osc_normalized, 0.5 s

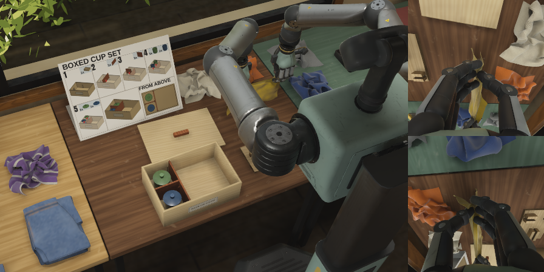R 626 -177 126, 2 1 -100, -100 -1 -2, 0, tips 0 -12 145, 23 -1 146, 0 6 148, -23 0 146. L 624 22 128, 3 0 -100, 100 1 3, 0, tips 0 11 145, 23 2 145, 0 -6 148, -23 2 145. Base. Camera -526 773 1554, 55 -30 -78, -42 -90 5

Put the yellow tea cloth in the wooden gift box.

[-0.134, 0.001, -0.121, 0.003, -0.150, -0.004, 1.00, 0.000, 0.000, 0.000, 0.000, 0.000, 0.000, 0.000, 0.000, 0.000, 0.000, 0.000, 0.000, -0.138, -0.001, -0.123, -0.012, -0.139, -0.001, 1.00, 0.000, 0.000, 0.000, 0.000, 0.000, 0.000, 0.000, 0.000, 0.000, 0.000, 0.000, 0.000, 0.000, 0.000, 0.000]
